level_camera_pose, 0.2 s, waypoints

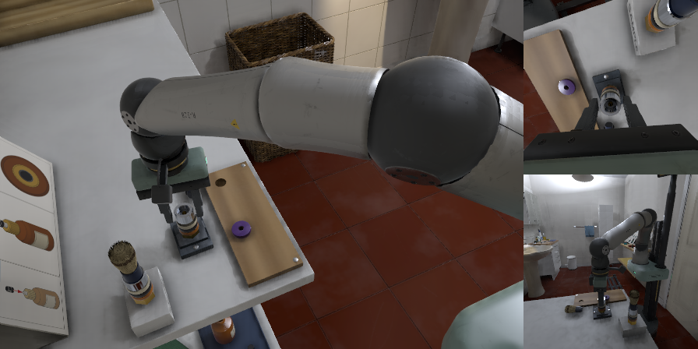R -169 560 451, 0 100 0, -98 0 -21, 41. Camera 636, -5 73 69, 100 6 0
R458640363500600500402500479041

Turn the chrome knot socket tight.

R458640363500600500411500454001
